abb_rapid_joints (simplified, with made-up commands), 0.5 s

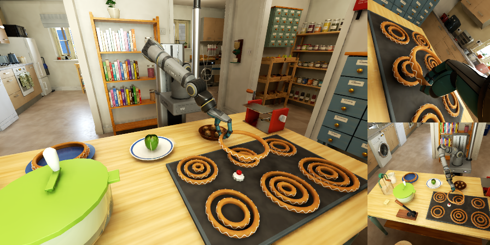R joints 65 60 66 104 -53 21 -13, 553 -24 115, 8 5 -100, 85 52 9, 8, tips 13 29 104, 18 50 105, 3 50 105. Torso joints 582. Base. Camera 1024 -396 433, -84 36 -41, 39 92 -1
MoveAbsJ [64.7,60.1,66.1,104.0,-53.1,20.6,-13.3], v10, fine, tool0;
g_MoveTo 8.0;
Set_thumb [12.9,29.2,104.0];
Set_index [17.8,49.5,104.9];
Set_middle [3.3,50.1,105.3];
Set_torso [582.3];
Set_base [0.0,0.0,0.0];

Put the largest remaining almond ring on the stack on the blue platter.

MoveAbsJ [76.1,43.5,62.9,110.3,-47.4,13.4,0.5], v300, fine, tool0;
g_MoveTo 0.0;
Set_thumb [14.7,46.2,97.1];
Set_index [17.1,38.3,100.4];
Set_middle [3.7,42.7,102.3];
